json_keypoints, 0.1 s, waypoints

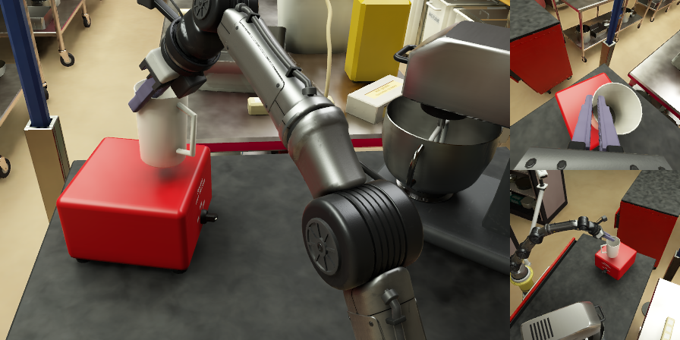R 613 240 274, 55 44 -71, 62 -78 0, 9. Camera -65 215 604, 81 -18 -56, -20 -98 2
{"arm": {"points": [546.7, 187.0, 359.2, 603.6, 251.1, 274.0, 621.4, 228.9, 273.9]}}

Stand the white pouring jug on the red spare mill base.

{"arm": {"points": [541.0, 222.6, 351.4, 595.3, 289.1, 266.6, 612.9, 269.7, 266.6]}}
